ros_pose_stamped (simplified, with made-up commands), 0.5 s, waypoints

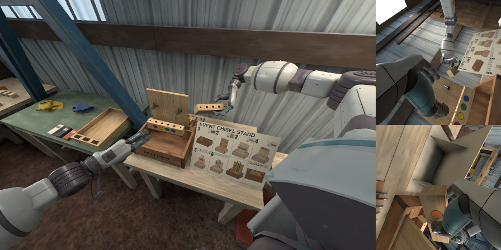R 562 -502 284, 40 81 -44, -87 18 -46, 35, tips 22 32 152, 30 86 154, 6 87 154. L 533 -51 288, 52 -71 -47, 29 67 -68, 74, tips 21 -11 153, 30 -105 155, 6 -106 154. Base. Head -32 44. Camera 122 -44 735, 61 -38 -69, -53 -85 0
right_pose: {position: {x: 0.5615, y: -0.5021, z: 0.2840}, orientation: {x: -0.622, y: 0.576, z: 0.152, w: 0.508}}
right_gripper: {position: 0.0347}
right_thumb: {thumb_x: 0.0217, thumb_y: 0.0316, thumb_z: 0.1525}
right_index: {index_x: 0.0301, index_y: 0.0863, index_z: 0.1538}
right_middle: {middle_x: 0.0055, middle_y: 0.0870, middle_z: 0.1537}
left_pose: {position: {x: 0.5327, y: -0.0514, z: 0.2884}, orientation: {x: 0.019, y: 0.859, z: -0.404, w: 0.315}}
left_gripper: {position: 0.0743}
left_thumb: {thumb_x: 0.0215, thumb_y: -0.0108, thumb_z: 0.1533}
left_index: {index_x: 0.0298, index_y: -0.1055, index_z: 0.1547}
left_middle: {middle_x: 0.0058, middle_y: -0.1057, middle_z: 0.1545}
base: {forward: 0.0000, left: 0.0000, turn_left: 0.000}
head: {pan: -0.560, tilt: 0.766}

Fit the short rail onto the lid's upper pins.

right_pose: {position: {x: 0.5370, y: -0.4108, z: 0.3347}, orientation: {x: -0.785, y: 0.370, z: 0.111, w: 0.485}}
right_gripper: {position: 0.0197}
right_thumb: {thumb_x: 0.0230, thumb_y: 0.0536, thumb_z: 0.1464}
right_index: {index_x: 0.0294, index_y: 0.0708, index_z: 0.1498}
right_middle: {middle_x: 0.0057, middle_y: 0.0791, middle_z: 0.1514}
left_pose: {position: {x: 0.5321, y: -0.0512, z: 0.2887}, orientation: {x: 0.019, y: 0.859, z: -0.404, w: 0.315}}
left_thumb: {thumb_x: 0.0216, thumb_y: -0.0105, thumb_z: 0.1533}
left_index: {index_x: 0.0298, index_y: -0.1060, index_z: 0.1547}
left_middle: {middle_x: 0.0051, middle_y: -0.1057, middle_z: 0.1543}
